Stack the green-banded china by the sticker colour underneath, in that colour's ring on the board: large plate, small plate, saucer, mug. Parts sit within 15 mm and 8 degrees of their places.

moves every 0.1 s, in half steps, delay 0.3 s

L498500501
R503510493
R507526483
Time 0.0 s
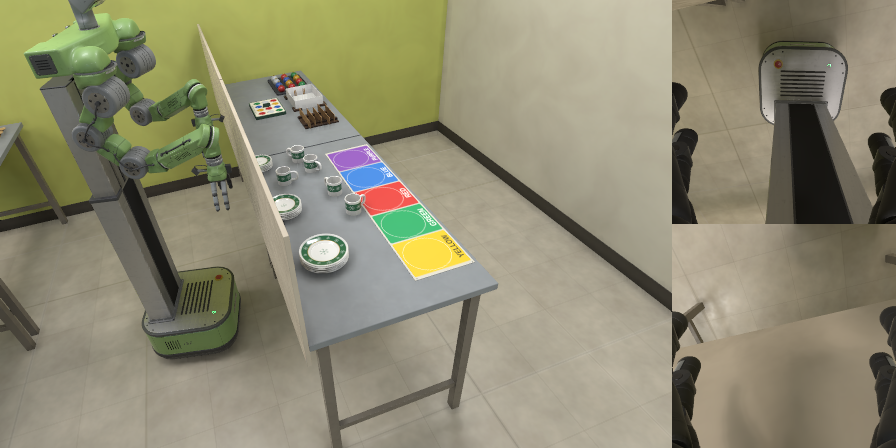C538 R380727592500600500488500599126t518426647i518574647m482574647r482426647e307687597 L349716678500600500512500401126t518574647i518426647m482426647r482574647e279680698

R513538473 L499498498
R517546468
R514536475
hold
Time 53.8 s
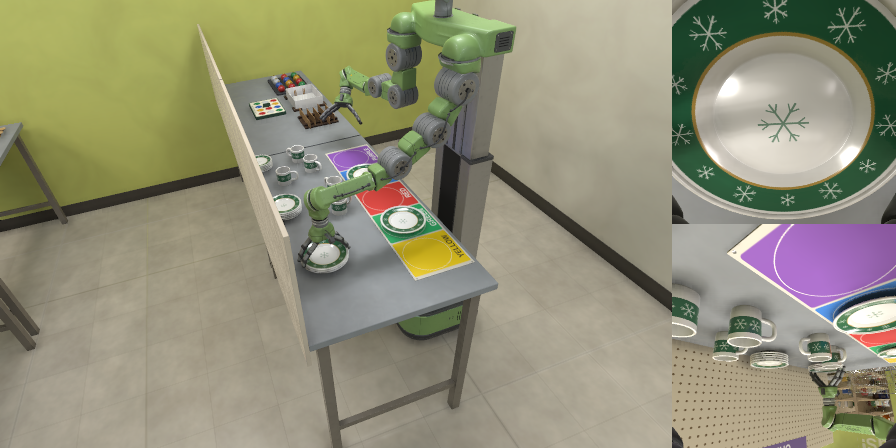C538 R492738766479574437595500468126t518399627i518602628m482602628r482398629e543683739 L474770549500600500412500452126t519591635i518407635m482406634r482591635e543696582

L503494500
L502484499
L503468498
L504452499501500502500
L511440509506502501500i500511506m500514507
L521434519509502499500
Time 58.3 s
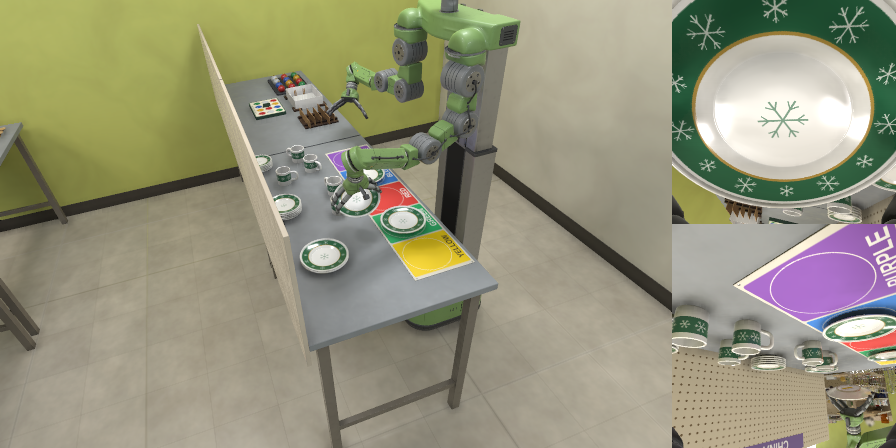C538 R500738782478574436595500468126t518399627i518602628m482602628r482398629e551683754 L507739594500591541409518461126t519591635i518407635m482407635r482591636e572696605

L560514467490502500500
L575518456486502500500
L583524448484504502500
L587530443484504502500
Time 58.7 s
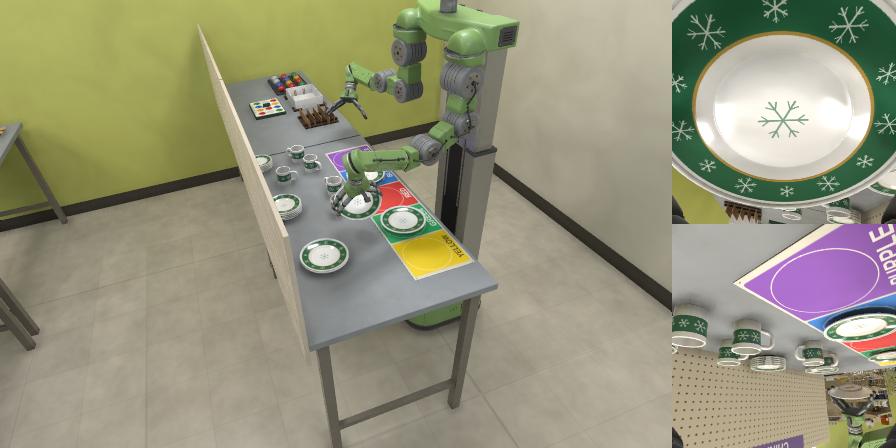C538 R499738781479575437595500468126t518399627i518602628m482602628r482398629e551683754 L509741590500592540409517462126t519591635i518408635m482407635r482591636e575697605

L590532440483504500500
L592532439483504500500
L590530440483504500500
L591530442482504498500
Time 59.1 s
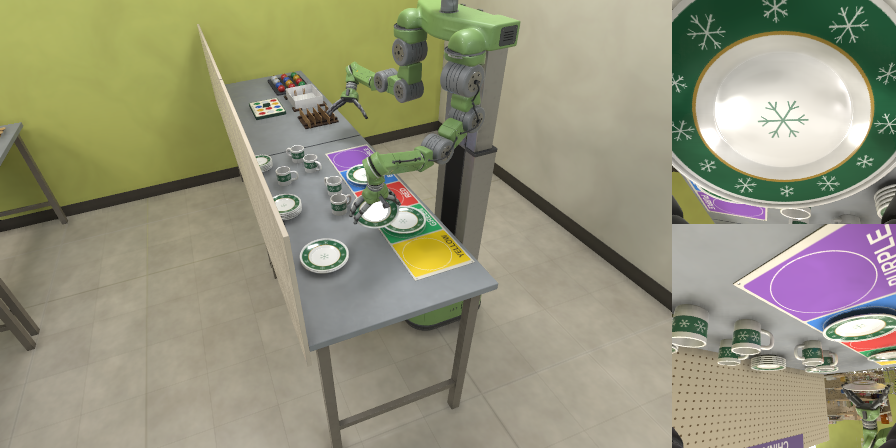C538 R500738781479574437595500468126t518399627i518602628m482602628r482398629e551683754 L526747580499596529408511462126t519591635i518408635m482407635r482591636e586699609

L591530442482504498500
L593530441482504498500
L588532441482504498500
L582538446484504499500
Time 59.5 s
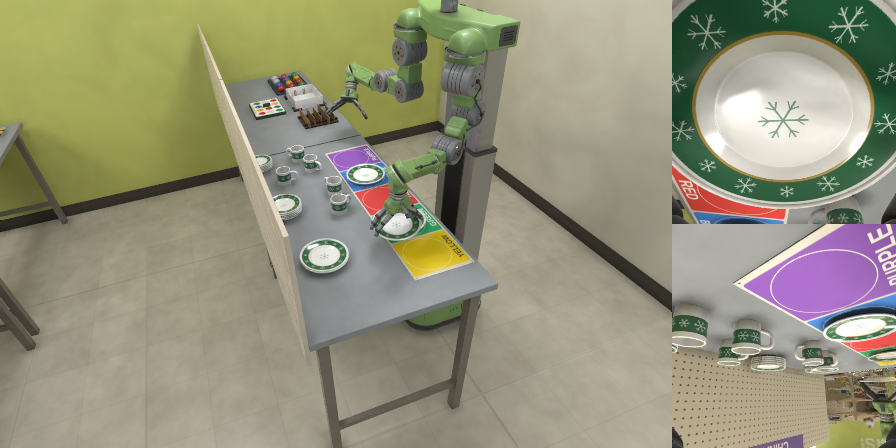C538 R500738781479574437595500468126t518399627i518602628m482602628r482398629e551683754 L545754566499599517407506463126t519591635i518408635m482407635r482591636e596703613

L567546457487504499500
L542554472490502500500
L520552486
L508542494
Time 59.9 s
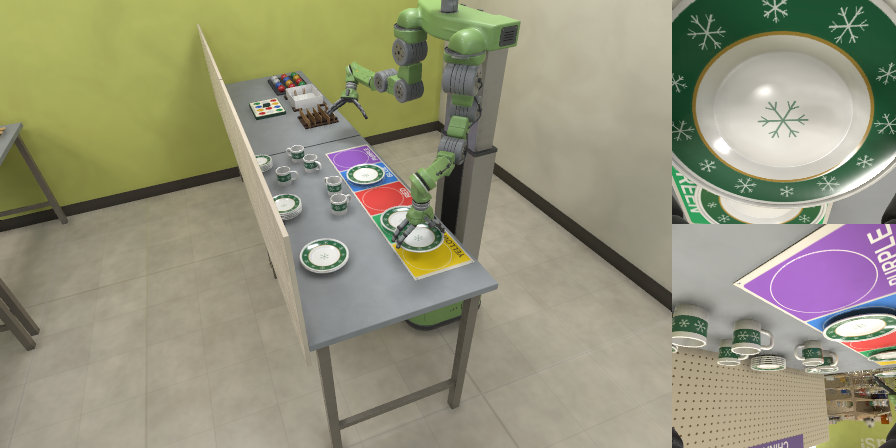C538 R500738781479574437595500468126t518399627i518602628m482602628r482398629e551683754 L564761554500600505406501465126t519591635i518408635m482407635r482591636e601706617

L503528498t499495503i500507504m500506503r500494503
L500512500t500499500i500501500m500501500r500499500
L501504502t500501499i500499500m500500501r500501499
Lt500502498i500499500m500499500r500502499
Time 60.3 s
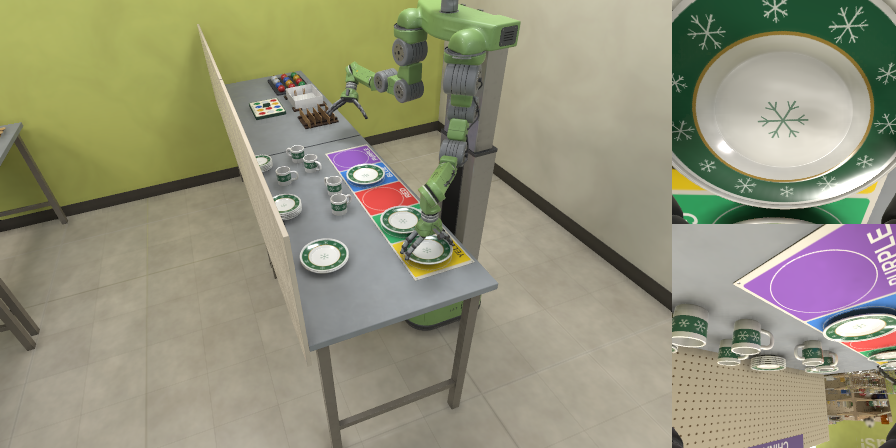C538 R500738781479574437595500468126t518399627i518602628m482602628r482398629e551683754 L570772550500600501406500466126t519591635i518408635m482407635r482591636e603710619

Lt500502498i500498499m500498499r500502498
Lt500503498i500497499m500498499r500502499
Lt500508494i500495496m500494496r500510493
R503498500 Li500495496r500509494
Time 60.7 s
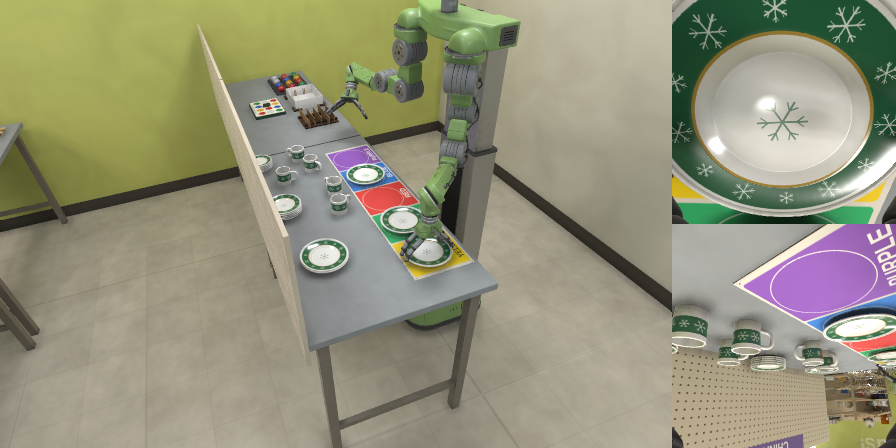C538 R500738781479574437595500468126t518399627i518602628m482602628r482398629e551683754 L570773550500600501406500466126t519592634i518405634m482404633r482593634e603710619

Lr500506496
Lt499502499
Lm500499499
Li500499499
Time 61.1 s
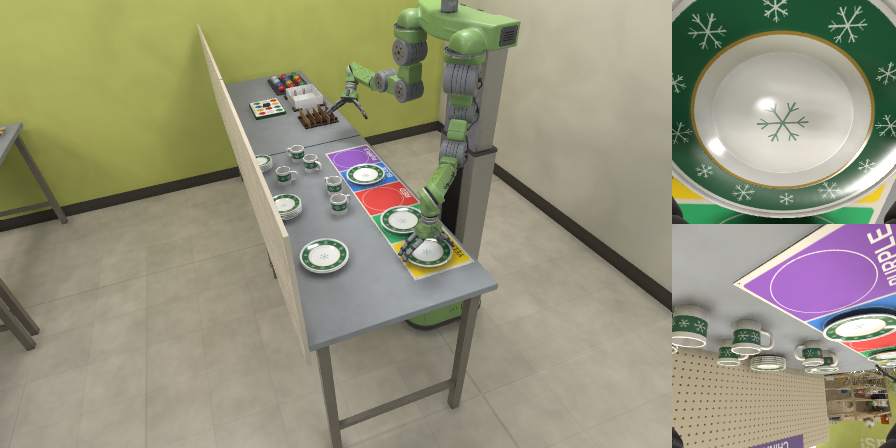C538 R500738781479574437595500468126t518399627i518602628m482602628r482398629e551683754 L569773550500600501406500466126t519599628i518400631m482399630r482599631e603711619

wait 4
L500500500
hold
hold
hold
L503478500
L499454498
L488440487500494500500
L472440471500488500500
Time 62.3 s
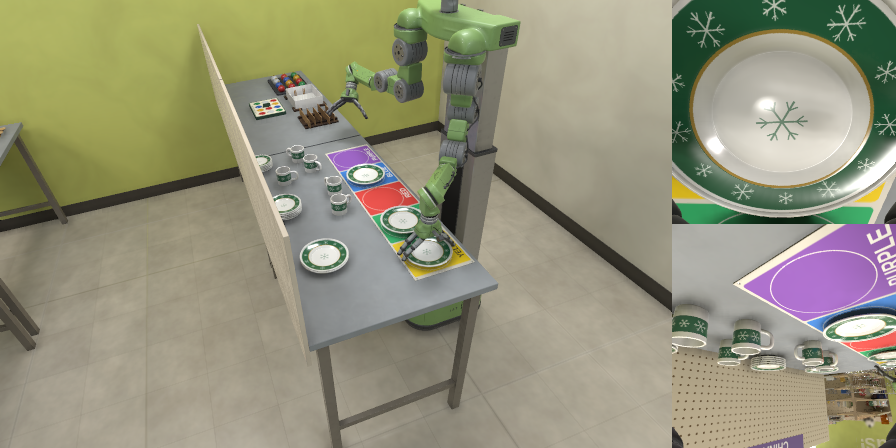C538 R500738781479574437595500468126t518399627i518602628m482602628r482398629e551683754 L569773550500600501406500466126t518601627i518399629m482398629r482602629e603710619

L452464451500480500500
L435492433502472499500
L430508427502470499500
L432510429498472501500
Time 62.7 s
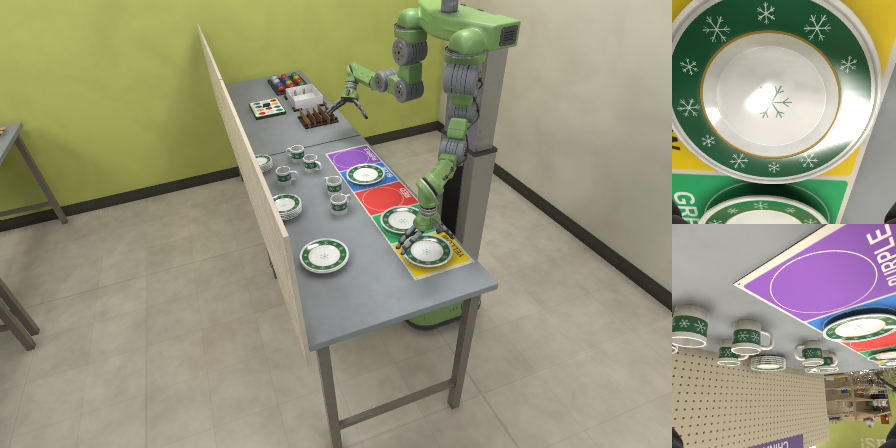C538 R500738781479574437595500468126t518399627i518602628m482602628r482398629e551683754 L566762548500600500407500462126t518601627i518399629m482398629r482602629e601708616

L441510439498474501500
L453506452498480501500
L476502473497488502500
L494500492
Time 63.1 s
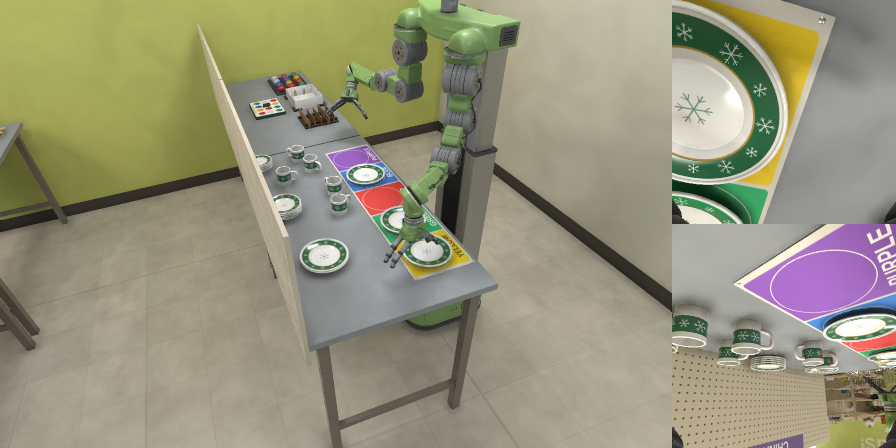C538 R500738781479574437595500468126t518399627i518602628m482602628r482398629e551683754 L552762533501600501417501444126t518601627i518399629m482398629r482602629e590706599

L503500500498500501500
hold
B500500499
B504501490
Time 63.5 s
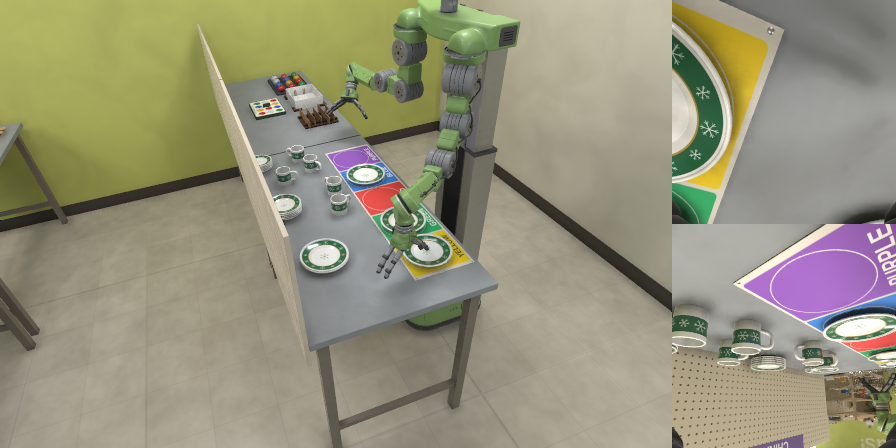C538 R500738781479574437595500468126t518399627i518602628m482602628r482398629e551683754 L545763526501600500424500436126t518601627i518399629m482398629r482602629e585704592

B512502475
B520503458
B526504445
B530504437
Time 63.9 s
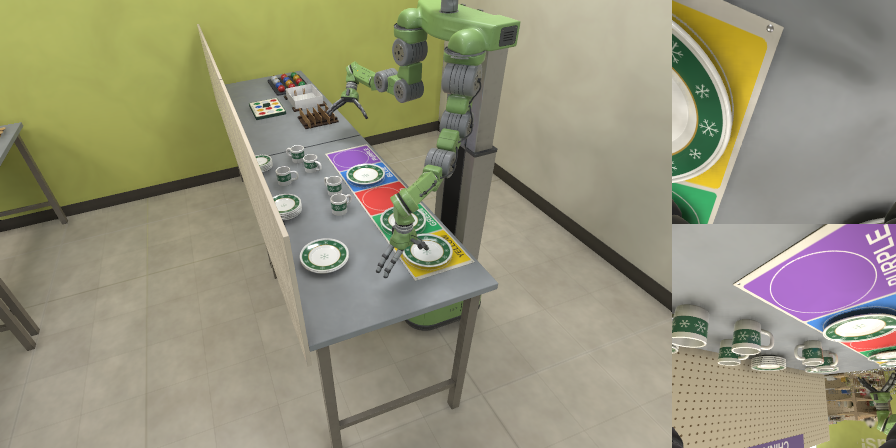C538 R502738783477574437594500466126t518399627i518602628m482602628r482398629e551683755 L541763527500600500422500437126t518601627i518399629m482398629r482602629e581704592

B532504434
B531504437
B527504444
B521503456
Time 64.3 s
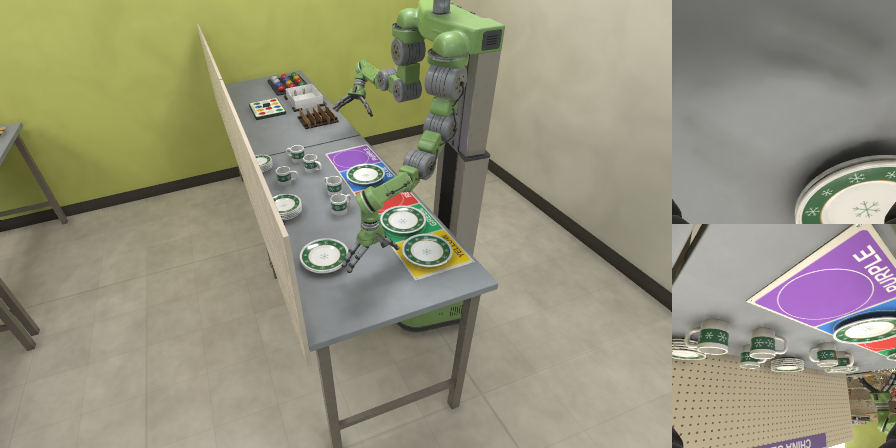C538 R509738792468574441588500453126t518399627i518602628m482602628r482398629e554683757 L512763534500600500414500449126t518601627i518399629m482398629r482602629e562704592

B513502471
hold
hold
hold
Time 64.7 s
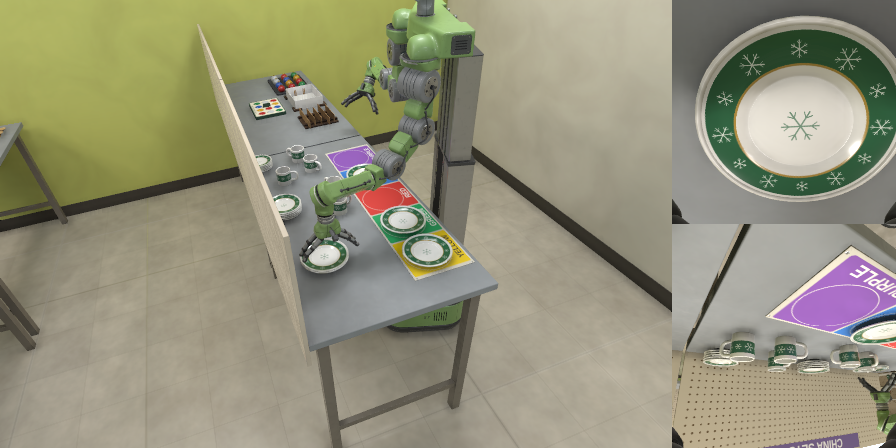C538 R519738803459574448579500438126t518399627i518602628m482602628r482398629e558683760 L475763548501600500406500465126t518601627i518399629m482398629r482602629e535704596

hold
L497502500
hold
hold
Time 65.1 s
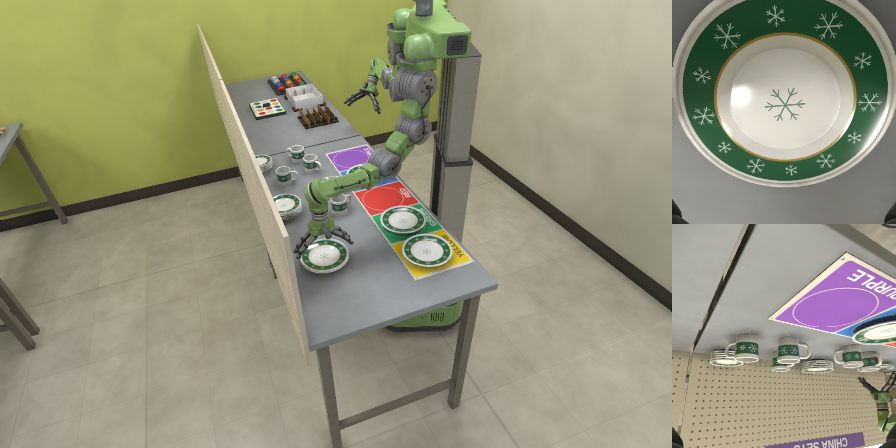C538 R521738803458574448578500437126t518399627i518602628m482602628r482398629e558683760 L475763549500600500406500466126t518601627i518399629m482398629r482602629e535704596

hold
hold
hold
L501522502500496500500
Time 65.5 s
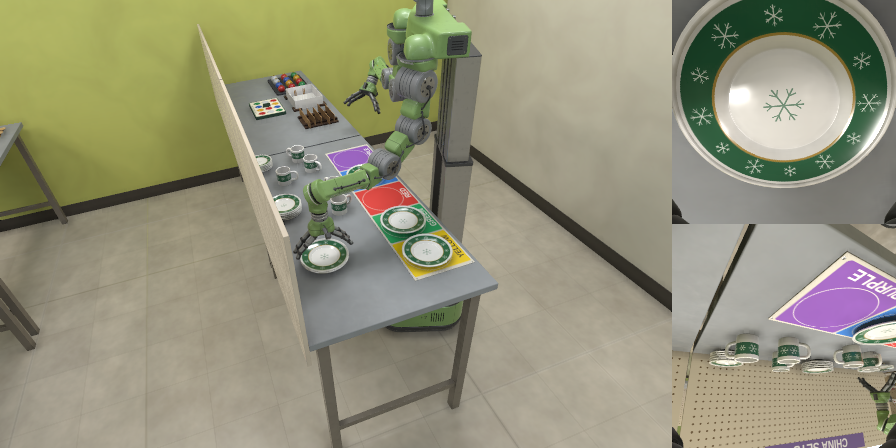C538 R520738803458574448578500437126t518399627i518602628m482602628r482398629e558683760 L474763549500600500406500466126t518601627i518399629m482398629r482602629e535704596

L501542504501494502500
L501544504501494502500
L503534500
L502518499
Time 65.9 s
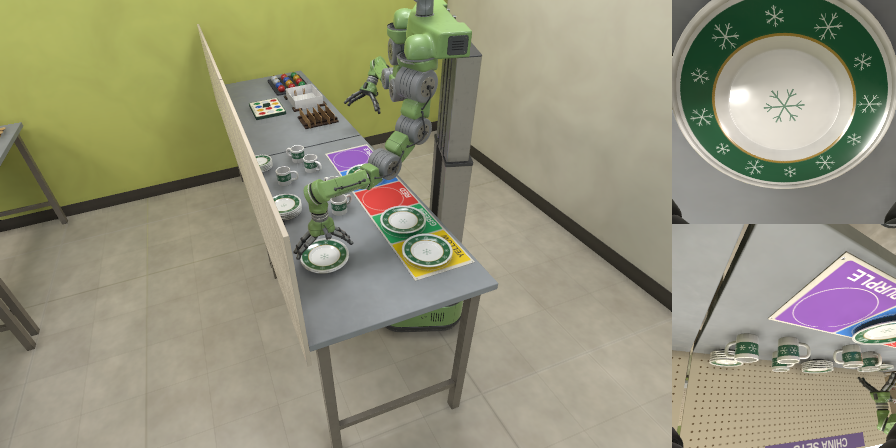C538 R520738803458574448578500437126t518399627i518602628m482602628r482398629e558683760 L474766549500600500407500465126t518601627i518399629m482398629r482602629e535705596

hold
hold
Lt500497502i500503502m500503502r500497502
Lt500491507i500510506m500510506r500490506
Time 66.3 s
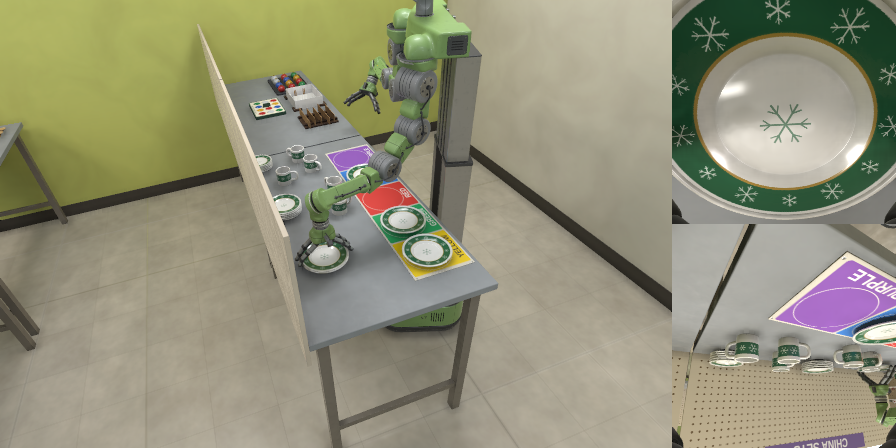C538 R520738803458574448578500437126t518399627i518602628m482602628r482398629e558683760 L474772549500600500407500463126t518601627i518399629m482398629r482602629e535707596

Lt500488509i500513508m500513508r500487508
Lt500489508i500513508m500513508r500487508
Lt500498501i500501500m500501500r500499500
Lt500497502i500505503m500506504r500495503
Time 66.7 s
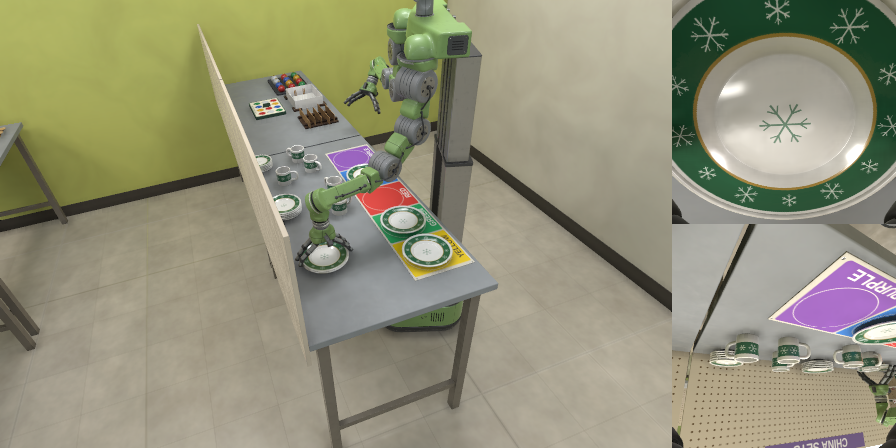C538 R520738803458574448578500437126t518399627i518602628m482602628r482398629e558683760 L474772549500600500407500463126t518595632i518405633m482404633r482595633e535707596

Lt500493504i500511506m500512507r500489506
Lt500490506i500515508m500516509r500484509
Lt500490505r500485508
hold
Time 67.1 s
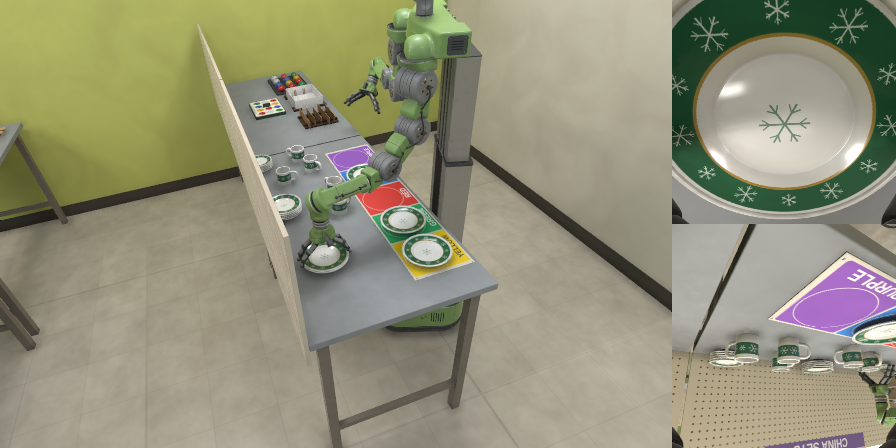C538 R520738803458574448578500437126t518399627i518602628m482602628r482398629e558683760 L474772549500600500407500463126t518593634i518408635m482406634r482593634e535707596

hold
L502494499
L502482499
L502464499
L501450502502500499500
L501436512506500498500
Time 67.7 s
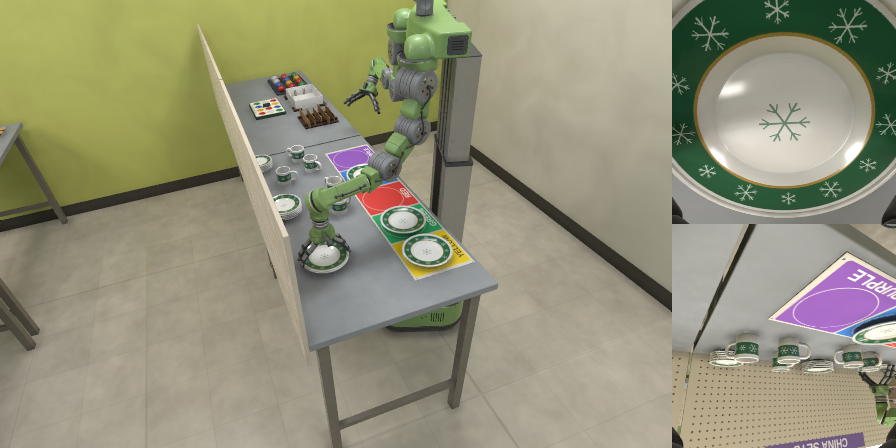C538 R520738803458574448578500437126t518399627i518602628m482602628r482398629e558683760 L474772549500600500407500463126t519592635i518409635m482408635r482592635e535707596

L499428526512500496500
L495430545523500494500
L494436563531502492500
L493440569536502492500
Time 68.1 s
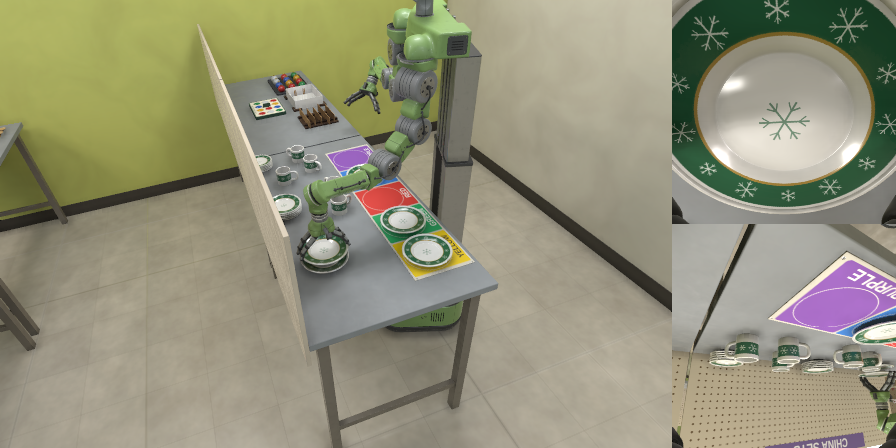C538 R520738803458574448578500437126t518399627i518602628m482602628r482398629e558683760 L474762550500600502407501463126t519592635i518409635m482408635r482592635e535704596

L493444566536502492500
L494450561531500492500
L496460550527500493500
L499476530516502496500
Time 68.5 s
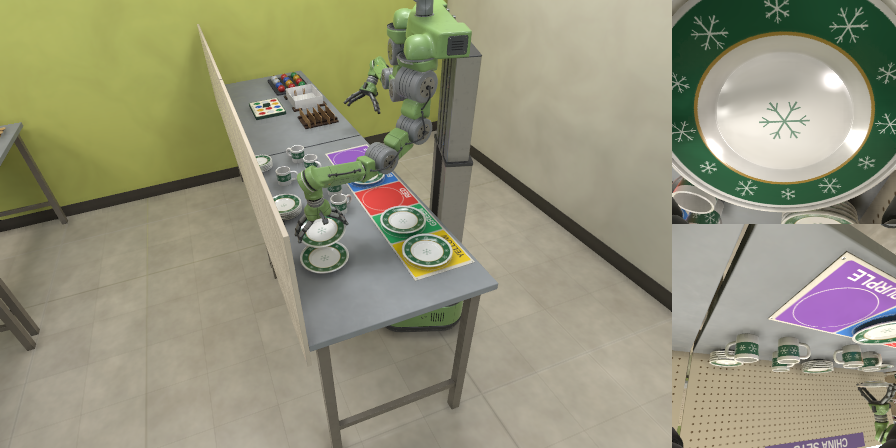C538 R520738803458574448578500437126t518399627i518602628m482602628r482398629e558683760 L473748563505598521407513465126t519592635i518409635m482408635r482591635e531696595

hold
hold
hold
L507498527
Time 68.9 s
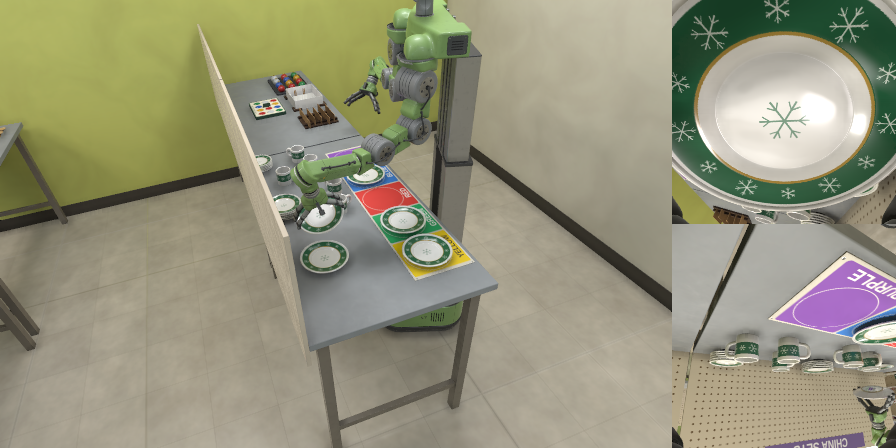C538 R520738803458574448578500437126t518399627i518602628m482602628r482398629e558683760 L472740574510592538408523469126t519592635i518409636m482408635r482591635e529688594

Re500502500 L514500557497500500500e528504539
L518502580494500502500
L519504595494500502500
L521506605494500502500
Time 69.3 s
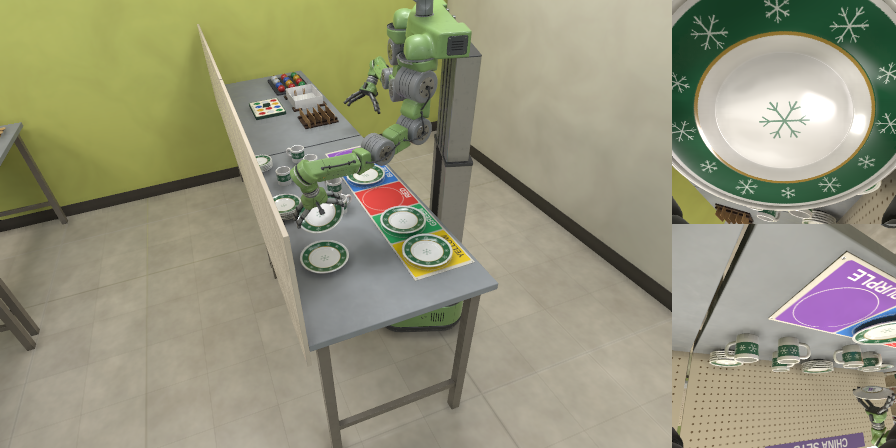C538 R520738803458574448578500437126t518399627i518602628m482602628r482398629e558683760 L472740576510592539408524469126t519592634i518409636m482408635r482591635e530688595

L520504606494500502500
L520504606494500502500t498491505i501514507m501513507r501487507
L520506606494500502500
L521506608496502501500
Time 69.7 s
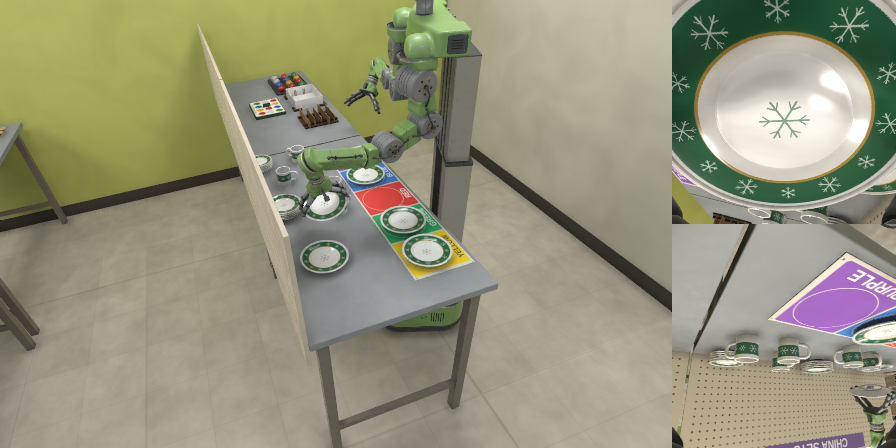C538 R520738803458574448578500437126t518399627i518602628m482602628r482398629e558683760 L476741596509594533408520468126t519592634i518409636m482408635r482591635e540693607

L521506608496502501500
L521506608494500502500
L521506608494500502500
L521506608497500502500
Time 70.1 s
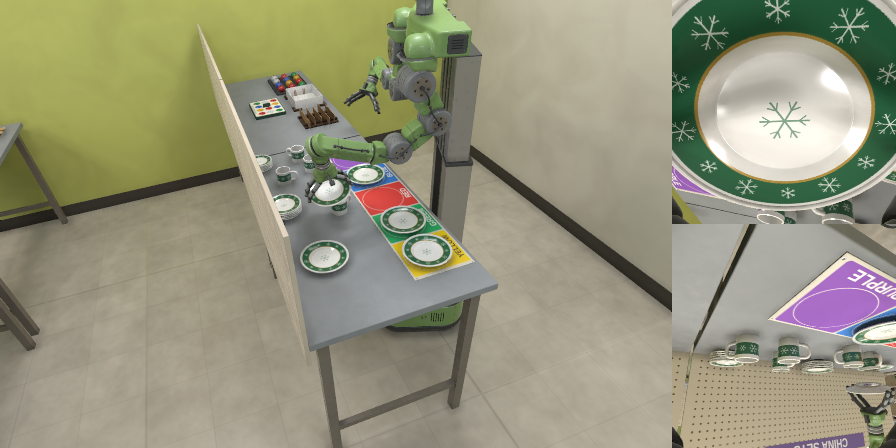C538 R520738803458574448578500437126t518399627i518602628m482602628r482398629e558683760 L481743622508596527407517467126t518592634i518409636m482408635r482591635e551702617

L520506606497502502500
L520504606494502502500
L518504608494500502500
L519504609494500502500
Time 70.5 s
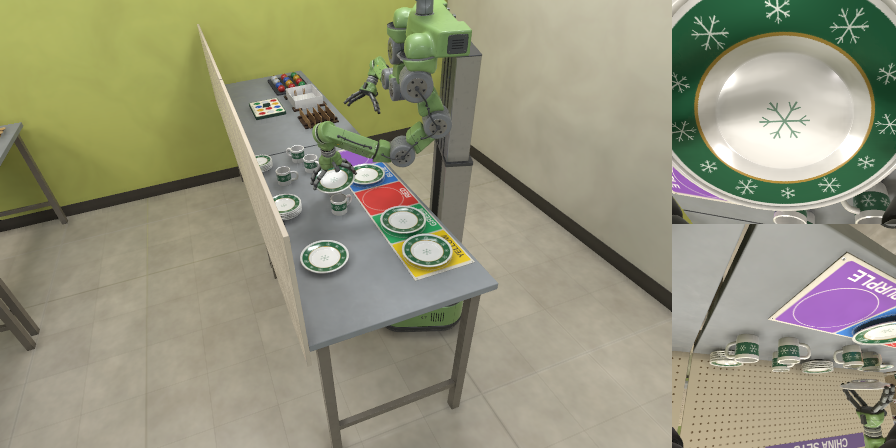C538 R520738803458574448578500437126t518399627i518602628m482602628r482398629e558683760 L485745646506597522407513466126t518592634i518409636m482408635r482591635e554707621

L521504608494500502500
L521504608497500502500
L519504609497502502500
L519504609494502502500
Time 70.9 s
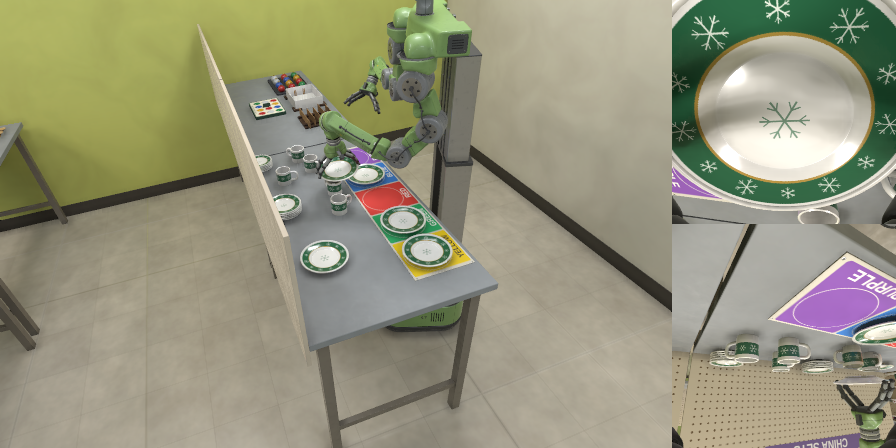C538 R520738803458574448578500437126t518399627i518602628m482602628r482398629e558683760 L490746669505599516406510466126t518592634i518409636m482408635r482591635e551710627

L519504609494500502500
L519504609494500502500
L519504609494500502500
L519502609495500503500
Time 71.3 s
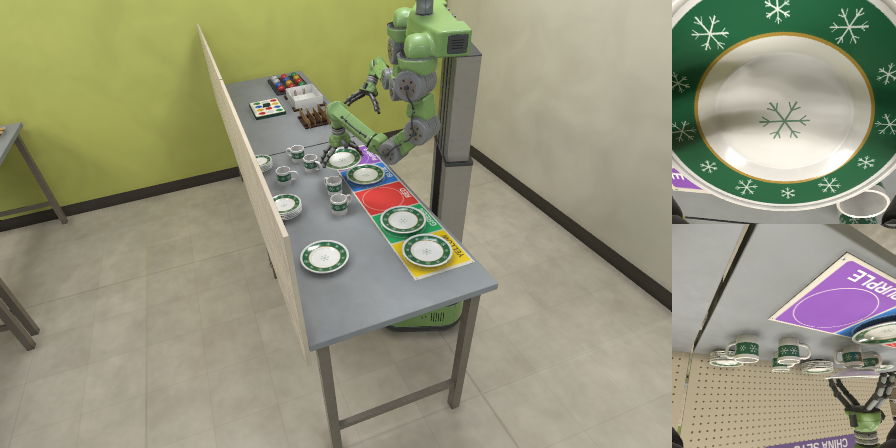C538 R520738803458574448578500437126t518399627i518602628m482602628r482398629e558683760 L494748690503599511406507466126t518592635i518409636m482408635r482591635e547710634

L519504609495500503500t500491505i500515507m500512506
L520512606497502502500
L518526600497502502500
L514548581497500502500
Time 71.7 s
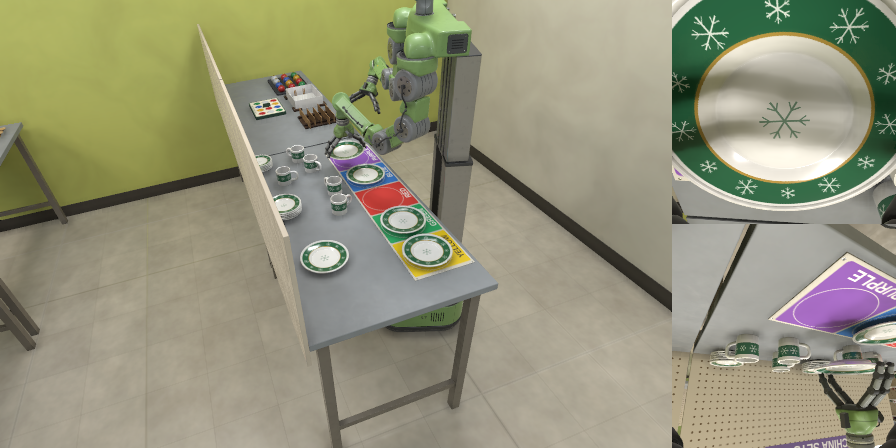C538 R520738803458574448578500437126t518399627i518602628m482602628r482398629e558683760 L498750716502600505406503466126t518592635i518409636m482408635r482591635e540705654

L509564557498500501500
L505566531
L502560513501500502500
L501546502
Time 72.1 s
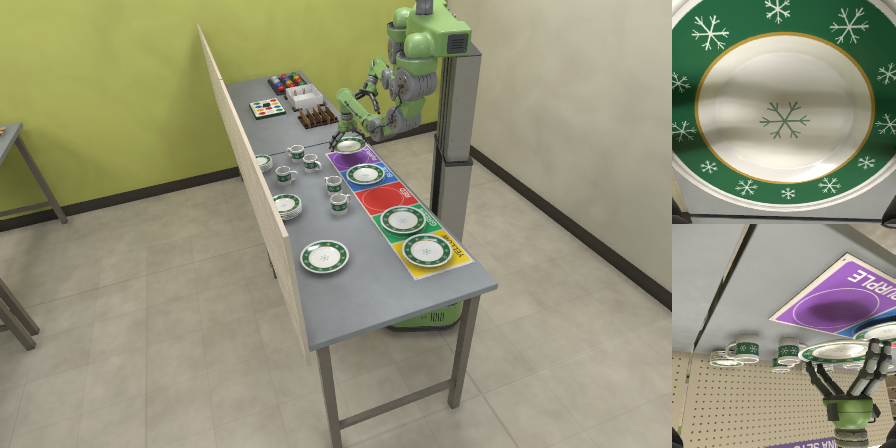C538 R520738803458574448578500437126t518399627i518602628m482602628r482398629e558683760 L502757734501600501406501466126t518592635i518409636m482408635r482592635e538700666

L500530497t500493504i500511506m500509505r500490505
L500514497t500498501i500503502m500503502r500497502
Lt500501500i500499500m500499500r500501500
Lt500501499i500499499m500499499r500501499
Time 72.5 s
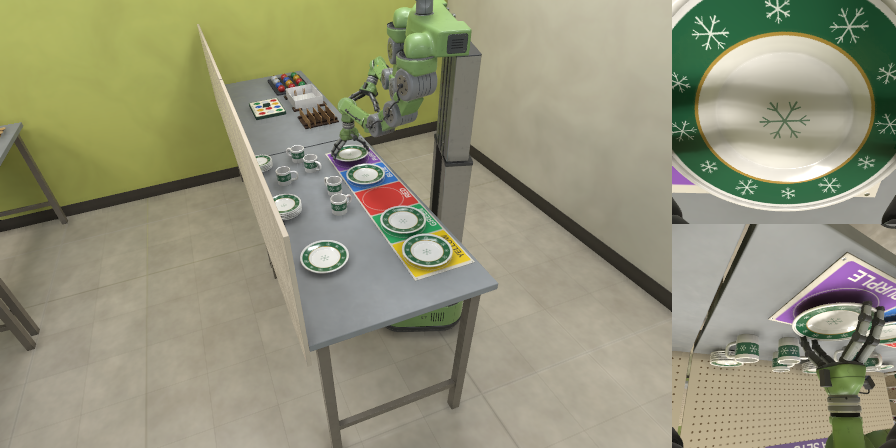C538 R520738803458574448578500437126t518399627i518602628m482602628r482398629e558683760 L503770739500600500406500466126t518592634i518410636m482408635r482592635e538699670

L500498497t500502498i500498499m500498499r500502499
Lt500503497i500497498m500497498r500503498
Lt500506495i500493496m500493495r500508495
Lt500506495i500491495m500492495r500508495
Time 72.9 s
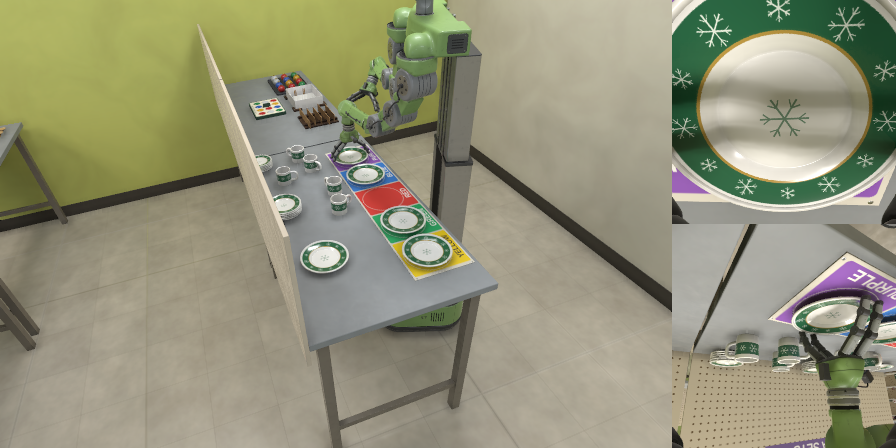C538 R520738803458574448578500437126t518399627i518602628m482602628r482398629e558683760 L503772739500600500406500466126t519593634i518408635m482407635r482593635e538699670

Lr500506496
Lt500502498i500497498
hold
hold
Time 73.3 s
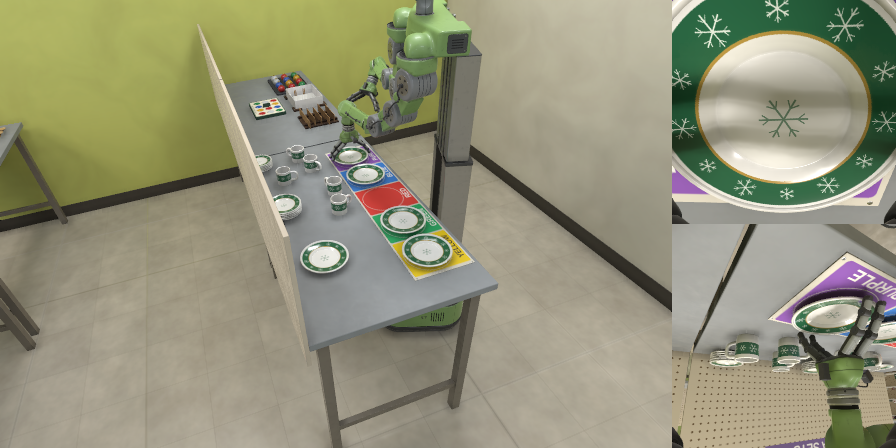C538 R520738803458574448578500437126t518399627i518602628m482602628r482398629e558683760 L502772739500600500406500466126t519599628i518399630m482399630r482601629e538699670

hold
hold
hold
L502496496
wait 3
L502474499
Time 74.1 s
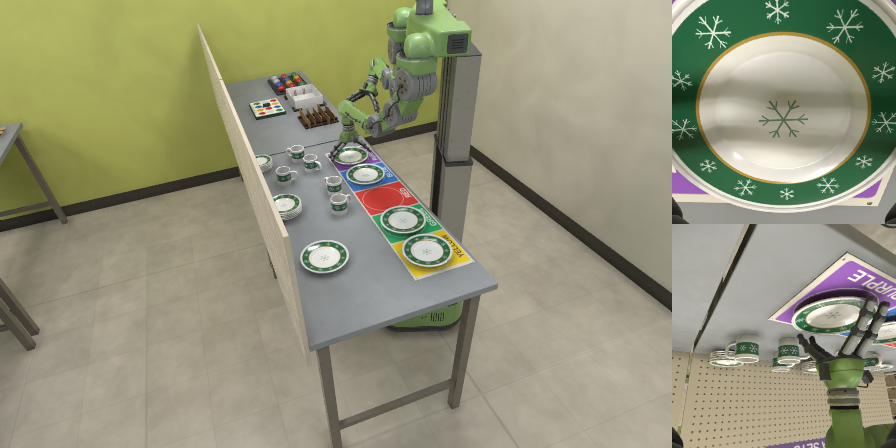C538 R520738803458574448578500437126t518399627i518602628m482602628r482398629e558683760 L503772739500600500406500466126t519600627i518398629m482397629r482602629e538699670

L502448496
L500428486
L498420467
L493434436
L488460408
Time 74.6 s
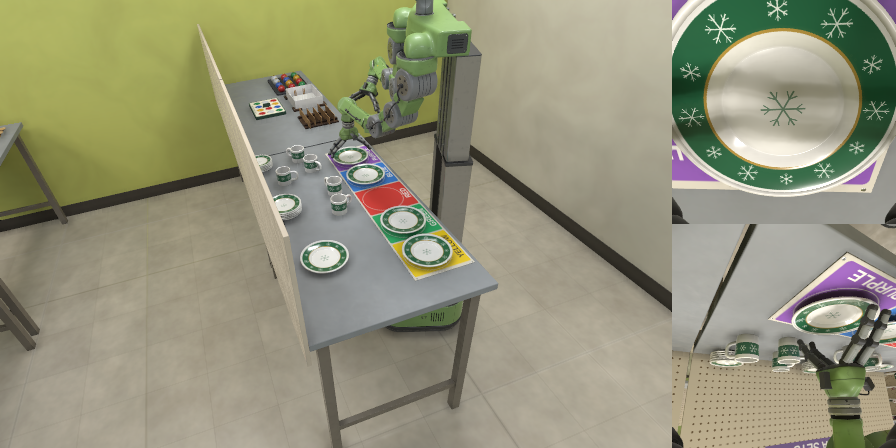C538 R520738803458574448578500437126t518399627i518602628m482602628r482398629e558683760 L502765738500600501406500466126t519600627i518398629m482397629r482602629e538700668

L487482393
L487496389
L487502389
L485502390
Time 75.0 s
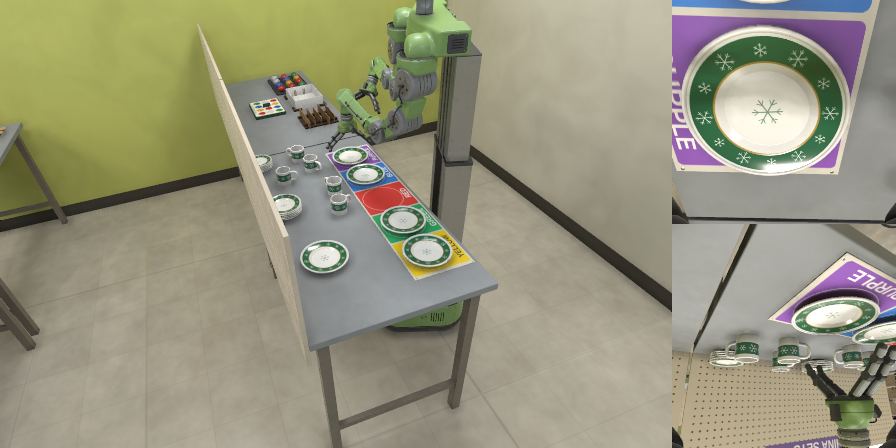C538 R520738803458574448578500437126t518399627i518602628m482602628r482398629e558683760 L500753724500600501406500466126t519600627i518398629m482397629r482602629e541705656

L485502390
L486502387
L486502387
L486502387
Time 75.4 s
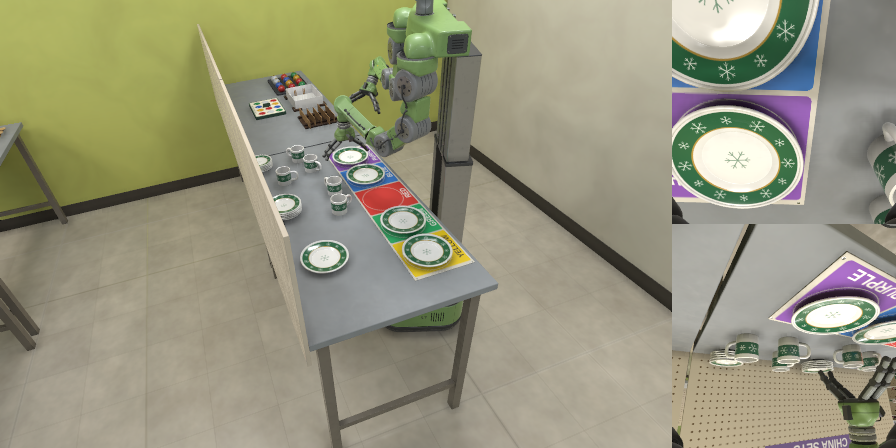C538 R520738803458574448578500437126t518399627i518602628m482602628r482398629e558683760 L497753700500600501406500466126t519600627i518398629m482397629r482602629e545710640

L486502387
L487502389
L487502389
L487502389
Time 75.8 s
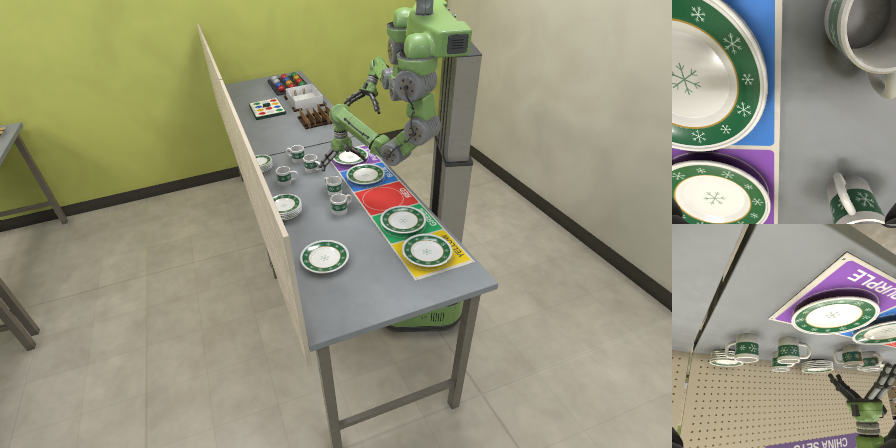C538 R520738803458574448578500437126t518399627i518602628m482602628r482398629e558683760 L493753677500600501406500466126t519600627i518398629m482397629r482602629e552712628

L487502389
L487500389
L486502387
L486502387
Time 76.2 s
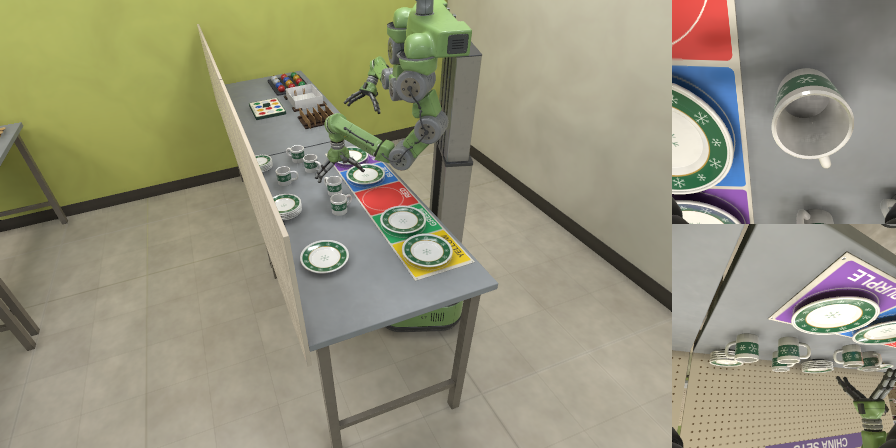C538 R520738803458574448578500437126t518399627i518602628m482602628r482398629e558683760 L490753656500600501406501466126t519600627i518398629m482397629r482602629e557711623

L486502387
L486502387
L487502389
L486502387
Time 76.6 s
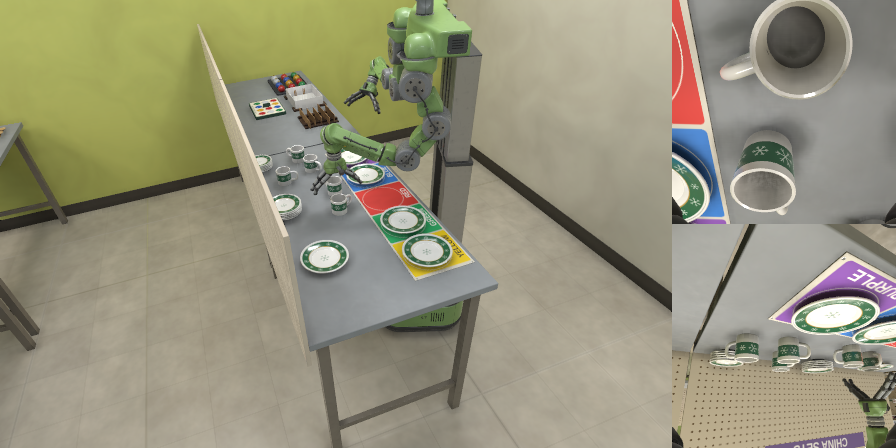C538 R520738803458574448578500437126t518399627i518602628m482602628r482398629e558683760 L486753630500600501406501466126t519600627i518398629m482397629r482602629e560710620

L486502387
L486500387
L487500386
L486502387
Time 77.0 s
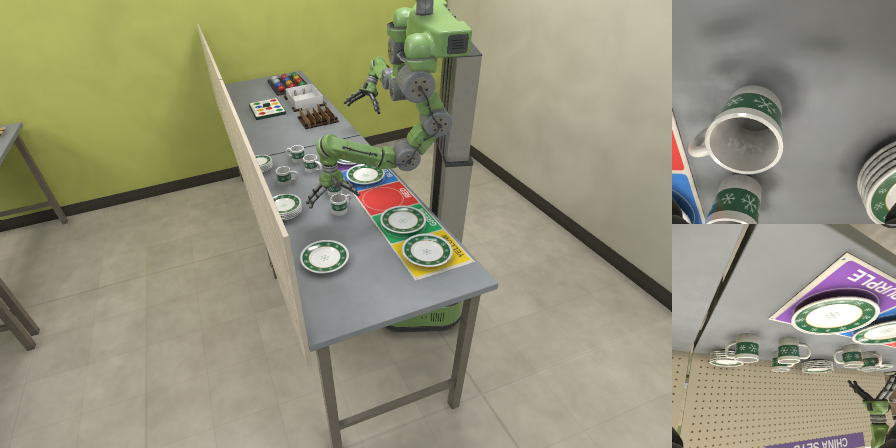C538 R520738803458574448578500437126t518399627i518602628m482602628r482398629e558683760 L483753610500600501406501466126t519600627i518398629m482397629r482602629e557709618

L487502389
L486500387
L486500387
L487504389
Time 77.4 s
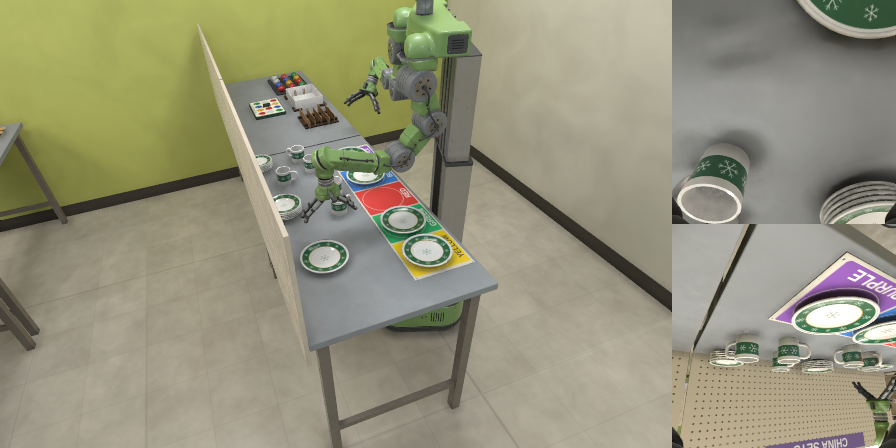C538 R520738803458574448578500437126t518399627i518602628m482602628r482398629e558683760 L479754583500600501406501466126t519600627i518398629m482397629r482602629e546707611

L489516395
L490530407
L494548440
L499558474
